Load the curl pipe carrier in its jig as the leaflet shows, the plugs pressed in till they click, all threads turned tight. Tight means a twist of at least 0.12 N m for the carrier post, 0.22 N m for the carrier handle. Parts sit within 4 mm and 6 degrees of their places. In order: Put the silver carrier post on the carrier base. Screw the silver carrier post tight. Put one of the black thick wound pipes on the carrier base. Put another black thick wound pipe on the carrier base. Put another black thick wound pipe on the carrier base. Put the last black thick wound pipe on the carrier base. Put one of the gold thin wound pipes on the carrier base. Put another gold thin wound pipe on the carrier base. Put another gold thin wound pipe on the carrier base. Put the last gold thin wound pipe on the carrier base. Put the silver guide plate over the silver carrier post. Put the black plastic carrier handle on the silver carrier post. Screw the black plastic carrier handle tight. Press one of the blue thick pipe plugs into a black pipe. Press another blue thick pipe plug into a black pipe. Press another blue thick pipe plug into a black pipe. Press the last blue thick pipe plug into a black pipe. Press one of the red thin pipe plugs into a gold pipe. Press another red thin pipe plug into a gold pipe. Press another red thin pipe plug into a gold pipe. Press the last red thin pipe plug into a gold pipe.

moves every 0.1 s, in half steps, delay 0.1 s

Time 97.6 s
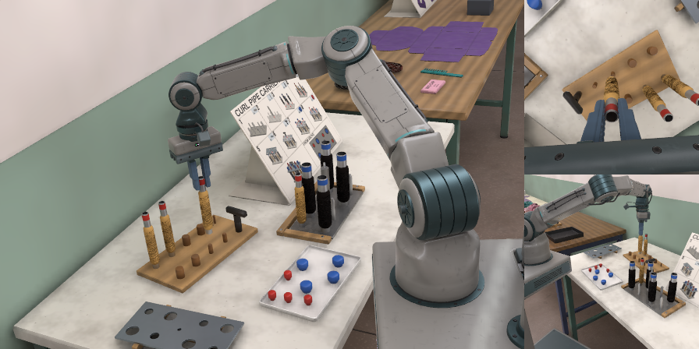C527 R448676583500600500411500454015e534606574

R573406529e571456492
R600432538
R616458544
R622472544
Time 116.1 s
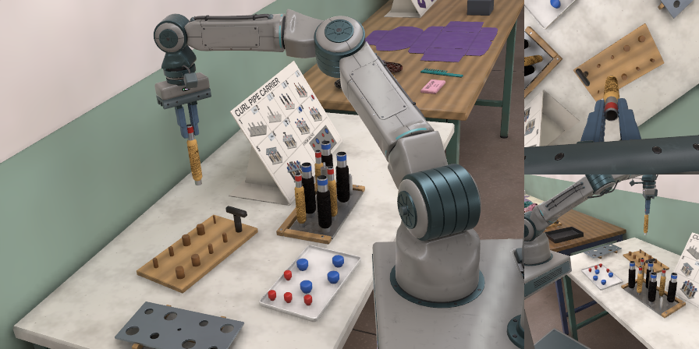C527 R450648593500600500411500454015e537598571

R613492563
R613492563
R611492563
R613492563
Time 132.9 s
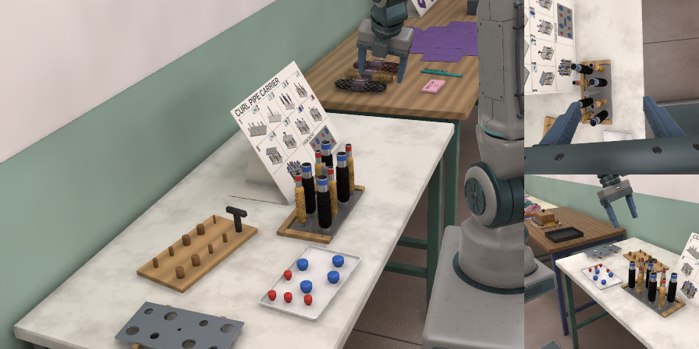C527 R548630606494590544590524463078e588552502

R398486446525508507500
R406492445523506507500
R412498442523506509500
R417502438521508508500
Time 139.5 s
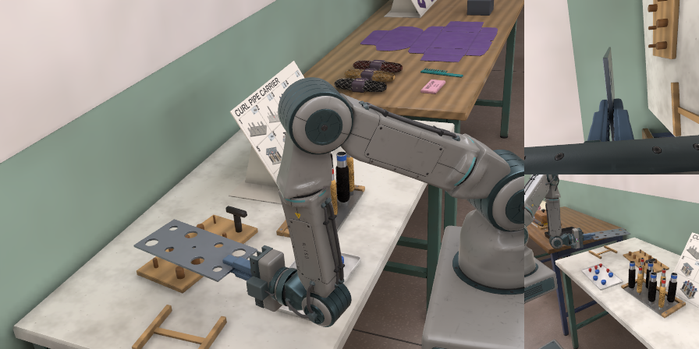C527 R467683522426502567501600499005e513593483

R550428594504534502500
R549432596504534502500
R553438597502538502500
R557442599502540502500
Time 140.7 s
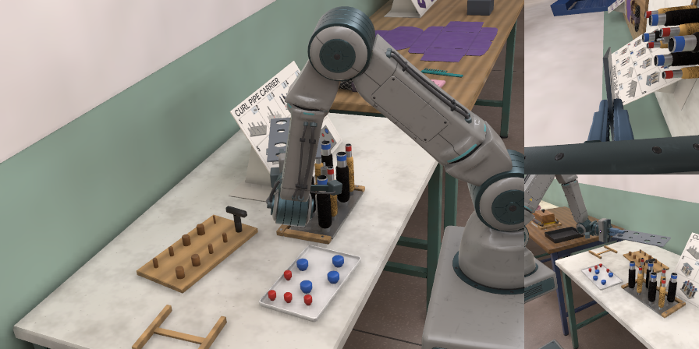C527 R504665587512501599500600498005e523581511

R538556587502540498500
R524568573502536498500
R509570547502528500500
R499562524502520500500
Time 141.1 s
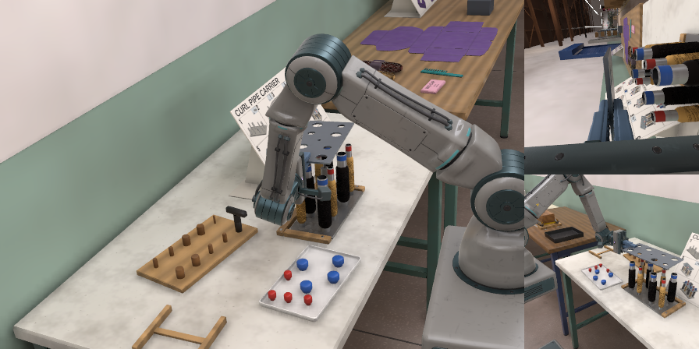C527 R510676602536501593500600499005e516593521

R497544508502510498500
R498526502
R500510500
hold
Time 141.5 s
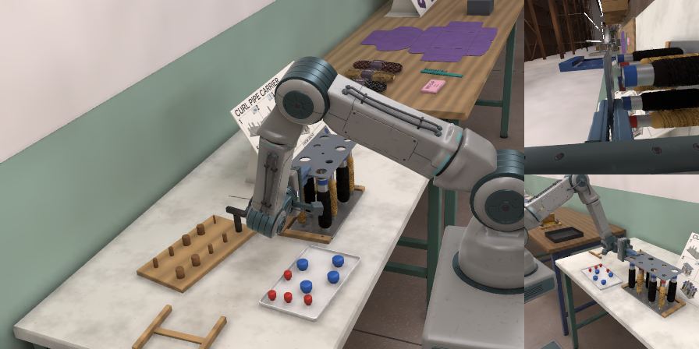C527 R509685604543501590500600498005e510604525

R500496500504500498500
hold
R502498500504500498500
R502502500
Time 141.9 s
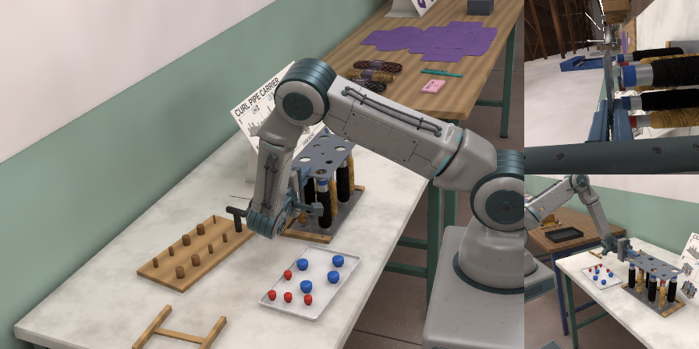C527 R509685604543501590500600499005e510605525

R502506502504500498500
R502508502
R502510500
R502510500
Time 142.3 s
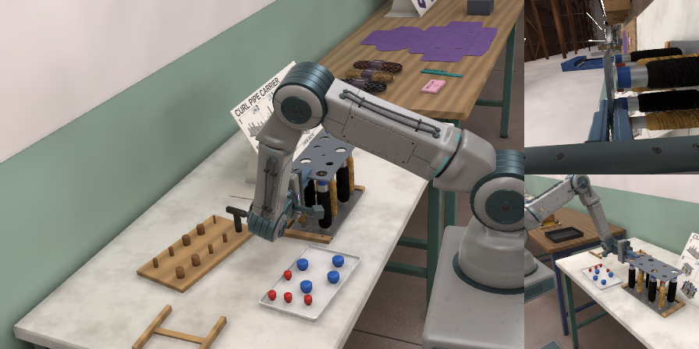C527 R510687605543500590500600500005e509606525

R500510500
R500510500
R500510500
R502508500
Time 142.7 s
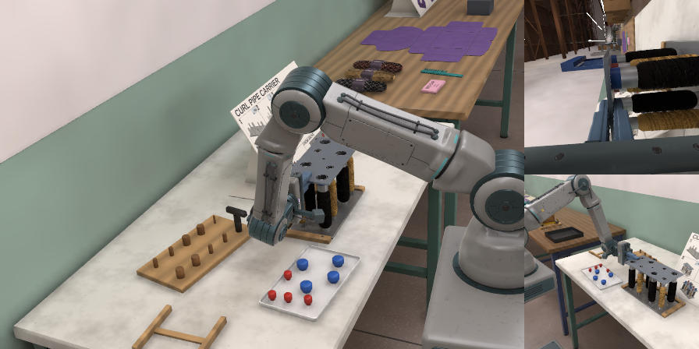C527 R510690605543500590500600500005e508609526

R502508500
R500508500
R500510500e499508508
R500510498
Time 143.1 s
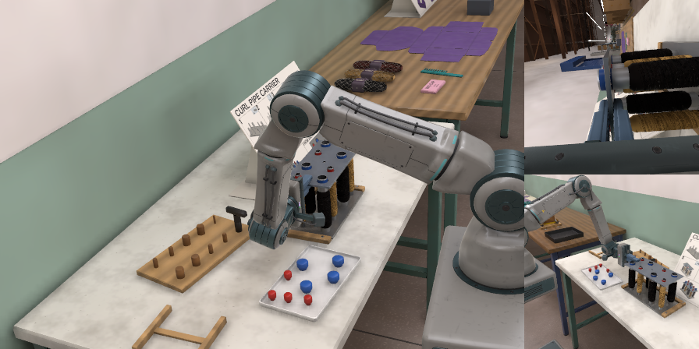C527 R510692605543500590500600500005e508611527

R500510500
R500510500
R500508500
hold
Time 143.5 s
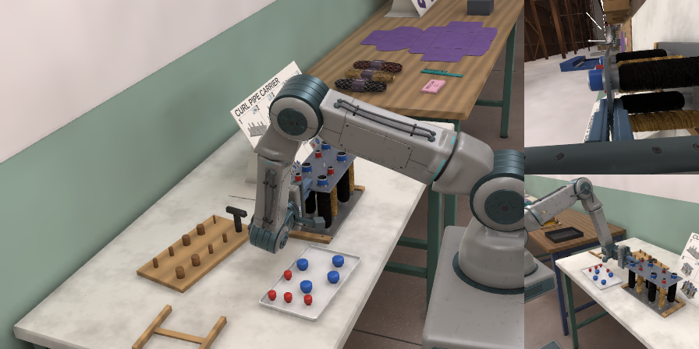C527 R510695605543500590500600500005e507613528

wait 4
R500500498
hold
hold
hold
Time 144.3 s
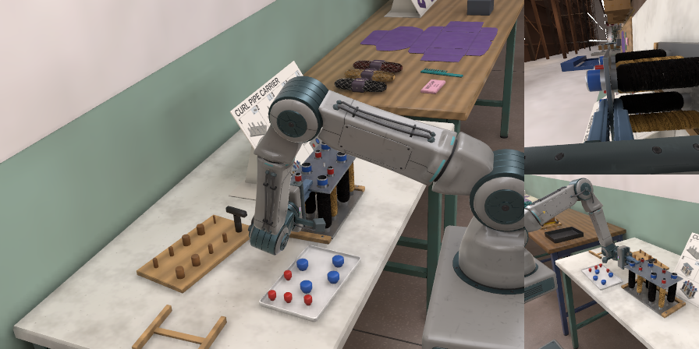C527 R510695605542499591501600501005e507614527

R500502500498500500511
hold
hold
hold
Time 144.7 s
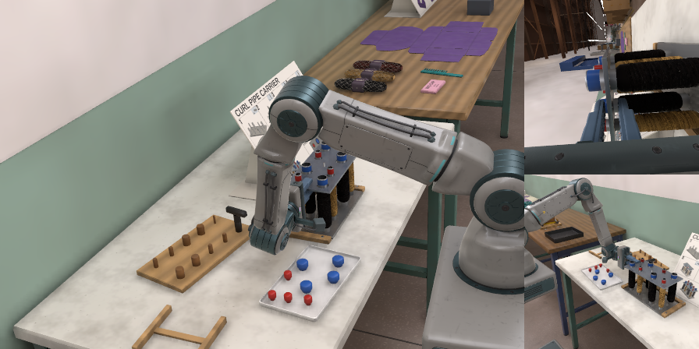C527 R510695605542500591501600500016e507613528

R497498492
R490498479
R486502466499502506500
R485508458499506512500
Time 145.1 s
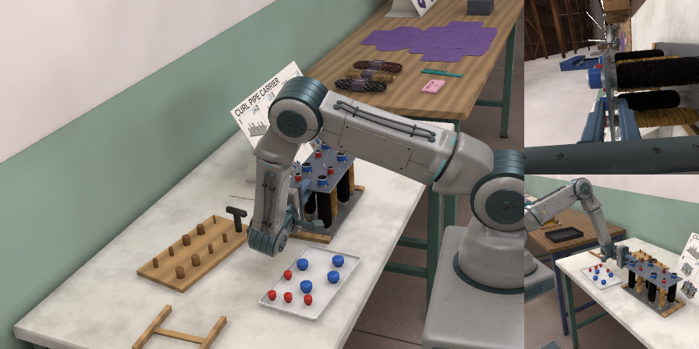C527 R508695601543500590499600500016e506613525

R486510462493512523500
R485512470489520539500
R482508480487528547500
R477504489486532549500
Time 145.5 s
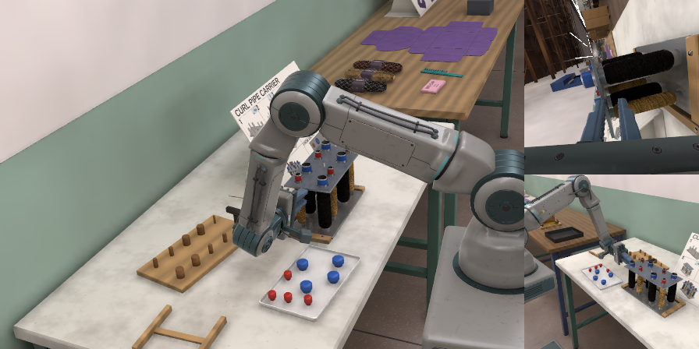C527 R505698594553518583474596495016e508608526

R468494498486534549500
R461486504487536547500
R459480509485536547540
R456478515485536547540
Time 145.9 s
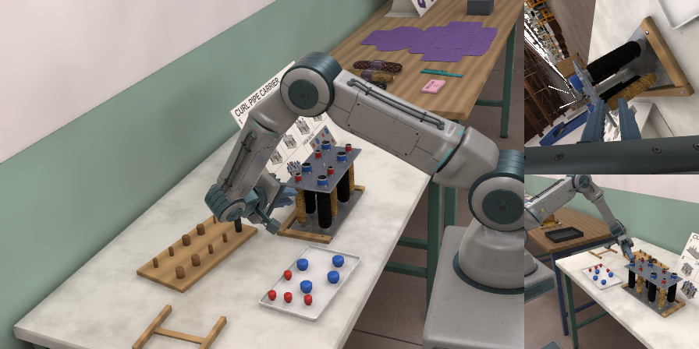C527 R498696594561543567445583497016e513603530

R453476521487536547540e531486546
R451478525487536547534
R451482527487536547500
R450486528487534547500
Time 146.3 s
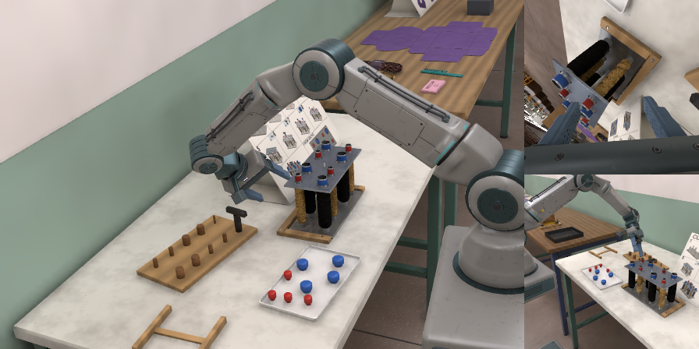C527 R486690599555573542418556510080e521600542

R450494530487534547500
R450502530487534547500
R450508528487536547500
R451512523487536547500
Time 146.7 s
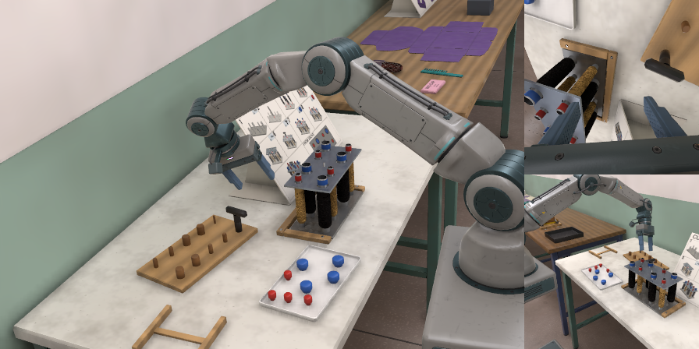C527 R475690605534591522408527529080e525603551

R452518515485536545500
R455524507483536542500
R460528499484532536500
R470528495487526529500
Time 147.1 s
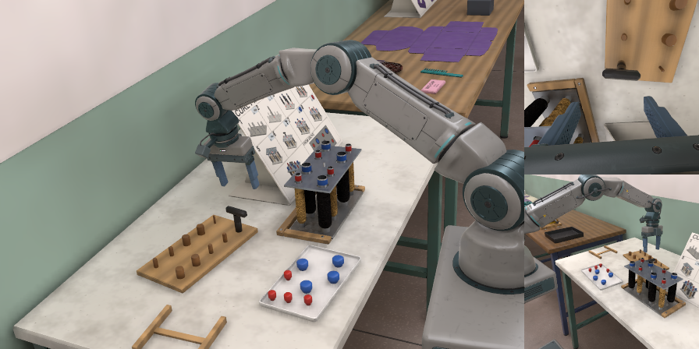C527 R465695607508600505414505551080e530606558

R481528494492518517500
R491526495497508508500
R498522498
hold
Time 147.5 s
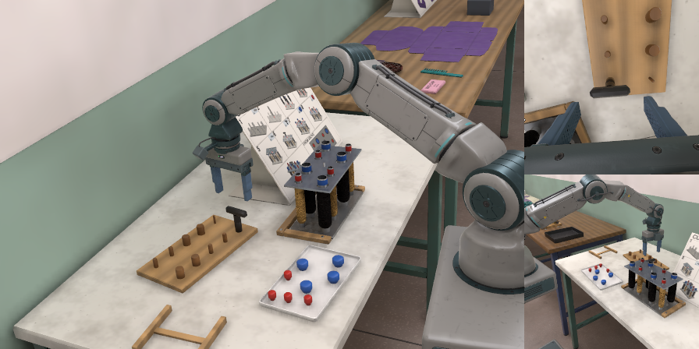C527 R462700606500600501419500558080e530608560

hold
hold
R500500500
R500508500e503508508
R500524498
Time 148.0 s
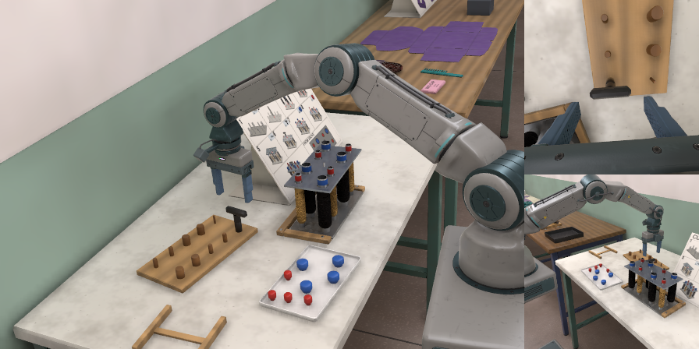C527 R463701606500600501419500558080e531609561

R500540498
R498552496
R500548496
R500534498
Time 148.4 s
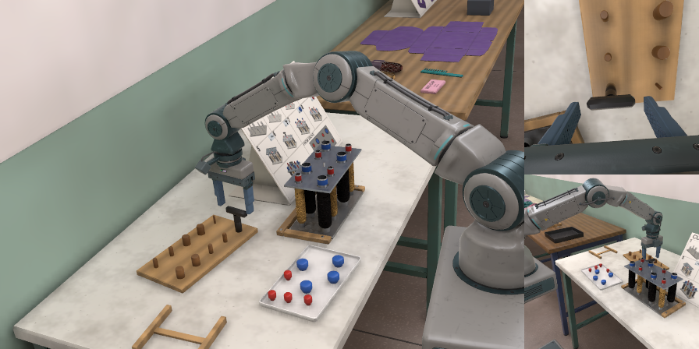C527 R463711605500600501419500558080e529613562

R500518500500502500500
R500510500
hold
hold
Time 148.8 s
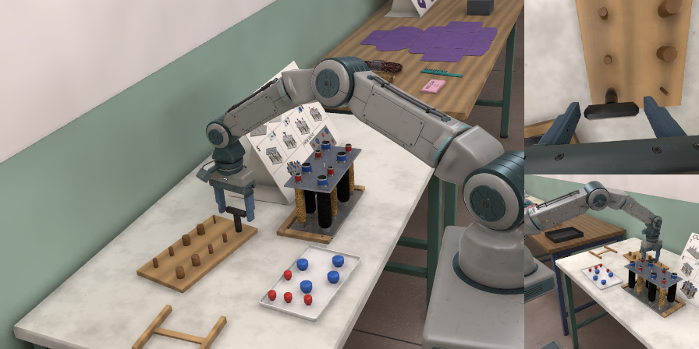C527 R463714605500600501419500559080e529615563

R500498500500500500479
hold
R500500500
hold
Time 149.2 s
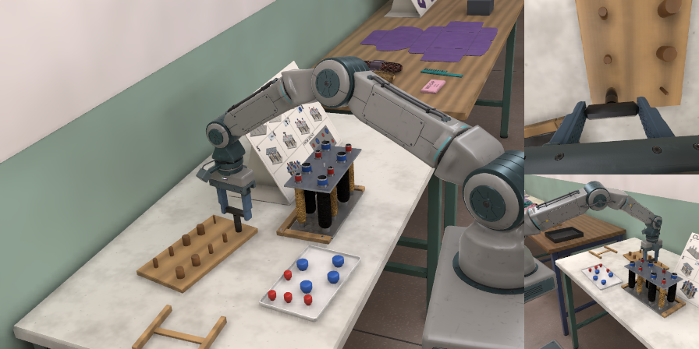C527 R463714605500600501419500559063e529615562

hold
R500500500500500500494
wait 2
R500482500500490500500
R502460500500480500500
R504426500500462500500
R510400503500446500500
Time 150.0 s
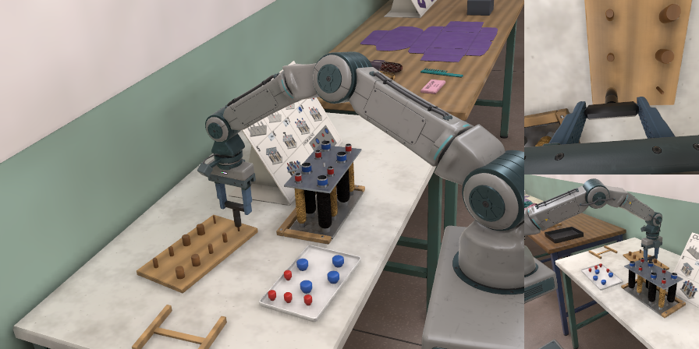C527 R463706605500600501411500545063e531610562

R521382508500434500500
R535384512500428500500e552442506
R550394518498426500500
R566406524498426500500
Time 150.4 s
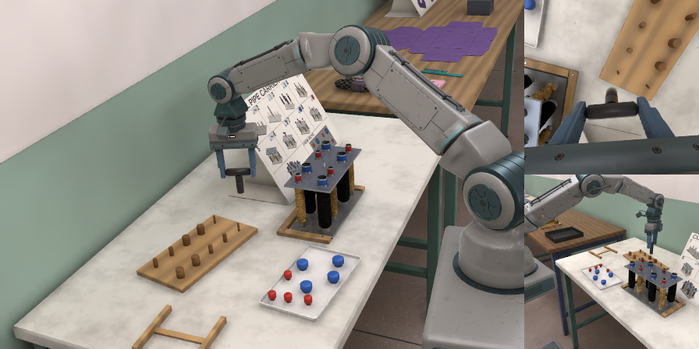C527 R470681608500600501400500495063e542597563

R583418530500426500500
R597428533500428500500
R610440539500430498500
R618452542500432498500e591464511
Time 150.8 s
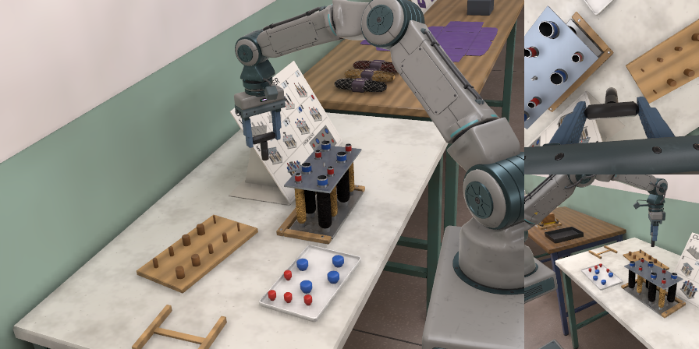C527 R490665615499600501417500445063e559586564

R616468542500430500500
R610484541500428500500
R591506533500428498500
R568526524500432498500
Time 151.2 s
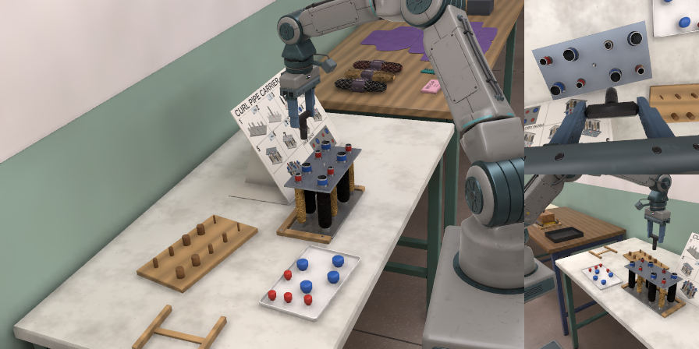C527 R511661623499600500450500413063e574582565

R540542517500440500500
R521546508500452500500
R508536503500468500500
R504524500500480498500
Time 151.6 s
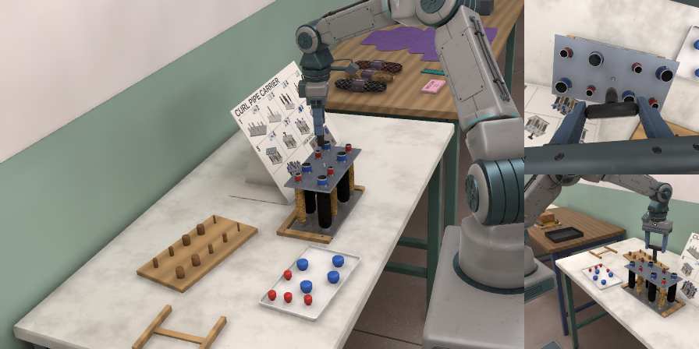C527 R519670626499600500490500400063e582585569

hold
R500504500500498500500
R500500500
hold
R500500500
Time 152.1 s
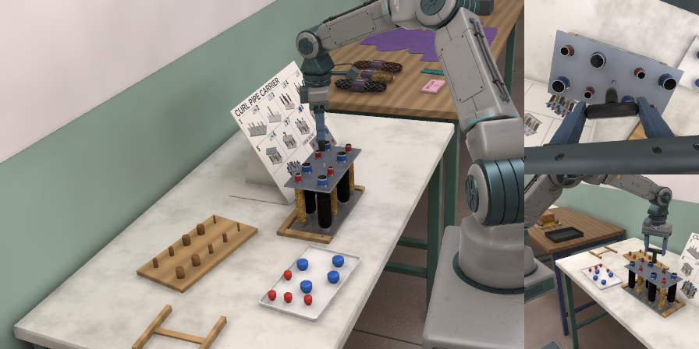C527 R519672626500600500495500400063e582585570

R500510498e507506505
R503524494
R505532494
R503532494
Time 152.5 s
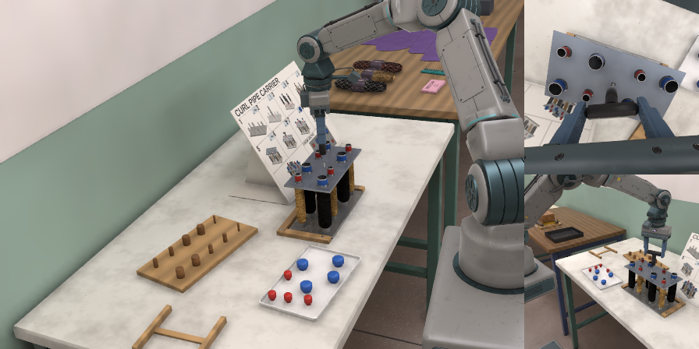C527 R520675625500600500495500400063e583586571

R502526496
R502518498
R500512500
R500510500
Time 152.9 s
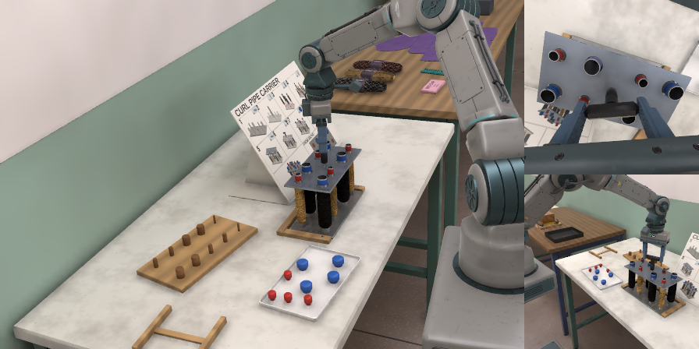C527 R520680625500600500494500400063e583588572

R500510500
R500510500
hold
hold
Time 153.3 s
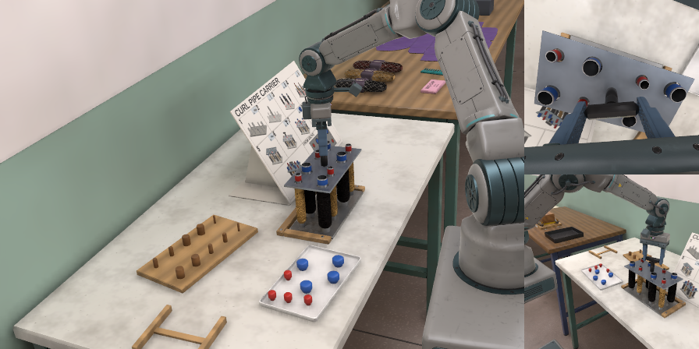C527 R520682625500600500494500400063e582588572

R500504500500542500500
R500504500500584500500
R498504500500602500500
R498504500500602500500e478488485
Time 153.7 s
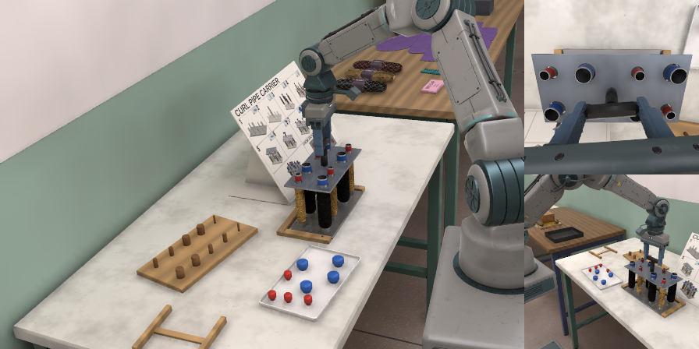C527 R520682625500600500448500414063e578586570

R500504500500602500500
R500504500500604500500
R498504500500604500500
R498504500500604500500e476490485
